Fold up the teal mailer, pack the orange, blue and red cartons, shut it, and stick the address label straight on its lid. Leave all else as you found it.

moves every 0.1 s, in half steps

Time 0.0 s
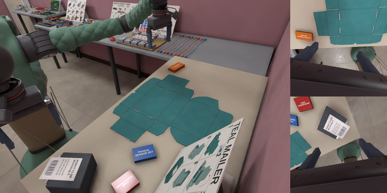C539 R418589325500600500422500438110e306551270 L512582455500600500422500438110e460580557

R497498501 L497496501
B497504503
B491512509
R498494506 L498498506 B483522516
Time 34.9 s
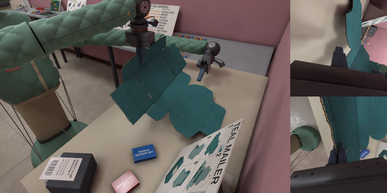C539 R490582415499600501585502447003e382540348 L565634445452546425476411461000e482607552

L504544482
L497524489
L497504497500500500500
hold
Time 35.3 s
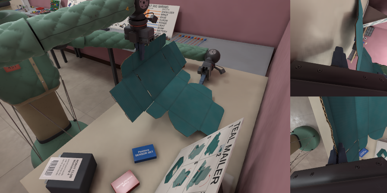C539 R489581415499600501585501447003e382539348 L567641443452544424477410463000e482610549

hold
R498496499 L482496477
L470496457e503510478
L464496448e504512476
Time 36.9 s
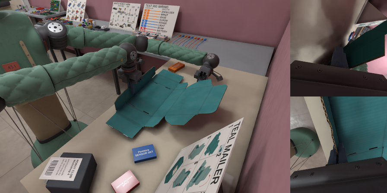C539 R474634425500600500584500446003e381564339 L555636426446539425491409460000e484611544

R489534507 L487454508506500515500
R493516502 L477442513512500523500
R496510501 L463434517522500530500
R498504499 L446434524536504537500
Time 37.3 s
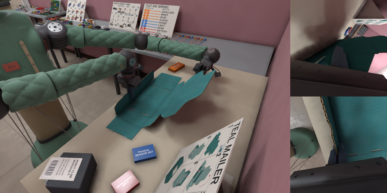C539 R472640426500600501585500447003e381567338 L551625428440536429507413451000e484607547

R498504499 L433438531547510543500e509472492
L428450533550516539500e511472487
R498502499 L428464533546520527500
R498498499 L426484527530522504500
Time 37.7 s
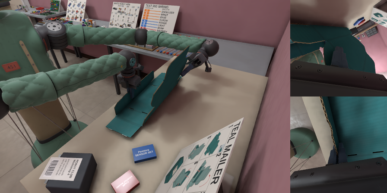C539 R472640426500600501584500446003e381567339 L536615435423538449521440423000e485600549

R498496499 L432496522514520483500
L458500514505512485500
hold
hold
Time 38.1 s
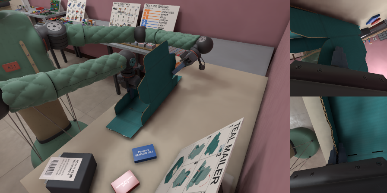C539 R472640426500600501585501447003e381568339 L527615438423548459509444418000e484598554

hold
R494494504487500483500 L476504503498508487500
R489492509476500465500 L455512509499514472500
R486494512469498454500e505446516 L450522513497512463500
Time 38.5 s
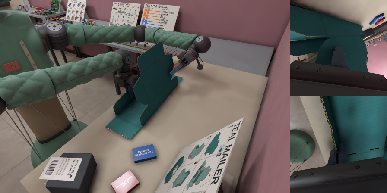C539 R471640426513599492583485447003e380563338 L523617439426556463499443418000e482597557

R486496510467500452500 L456534513491508461500
R487500508468500450500 L465546512488508460500
R490504505469500452500 L474554510490506461500
R492502504475500460500 L485552508491504463500
